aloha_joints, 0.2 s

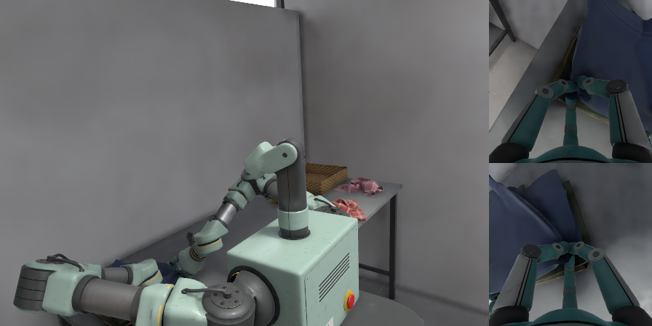R joints 104 26 -124 119 -165 83 59, 575 -115 833, 70 -1 -71, -62 -49 -61, 1, tips 0 -10 142, 1 -1 145, -14 5 144. L joints 102 30 -120 119 -165 82 53, 579 126 835, 70 -1 -72, 61 -51 60, 9, tips 0 19 144, -1 3 142, -14 -7 143. Torso joints 253. Base. Camera -343 607 1492, 61 -76 -24, -79 -61 -8
[1.775, 0.517, -2.100, 2.072, -2.875, 1.429, 0.928, 0.06, 0.000, 0.019, 0.144, -0.001, 0.003, 0.142, -0.014, -0.007, 0.143, 1.811, 0.449, -2.158, 2.074, -2.874, 1.442, 1.034, 0.01, 0.000, -0.010, 0.142, 0.001, -0.001, 0.145, -0.014, 0.005, 0.144, 0.253, 0.000, 0.000, 0.000]

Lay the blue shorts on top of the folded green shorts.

[1.780, 0.512, -2.116, 2.072, -2.862, 1.411, 0.948, 0.20, 0.000, -0.008, 0.127, -0.033, 0.019, 0.107, 0.019, 0.011, 0.115, 1.810, 0.448, -2.166, 2.073, -2.871, 1.432, 1.044, 0.25, 0.000, 0.014, 0.126, -0.033, -0.019, 0.107, 0.022, -0.013, 0.114, 0.253, 0.000, 0.000, 0.000]
